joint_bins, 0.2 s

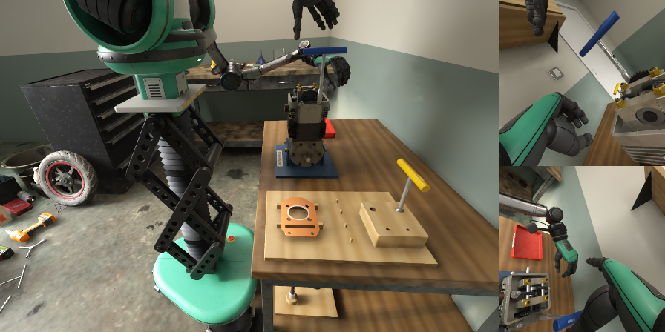R joints 148 12 -126 113 92 -32 49, 425 79 1211, 26 -12 -96, 63 77 8, 96, tips 18 -27 117, 24 128 113, 4 135 116, -15 130 111, -33 115 94. L joints 18 24 0 93 85 -66 -60, 533 167 1041, 32 -49 -81, -42 69 -59, 16, tips 15 -31 124, 21 -62 125, 4 -62 125, -12 -63 122, -28 -65 109. Torso joints 377. Base. Camera 314 -736 1242, -11 85 -51, 99 9 -6

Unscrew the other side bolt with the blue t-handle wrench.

114 118 144 113 127 70 158 255 128 128 128 128 128 128 128 128 128 128 128 128 128 128 128 127 128 129 128 129 128 128 43 128 128 128 128 128 128 128 128 128 128 128 128 128 128 128 128 128 128 128
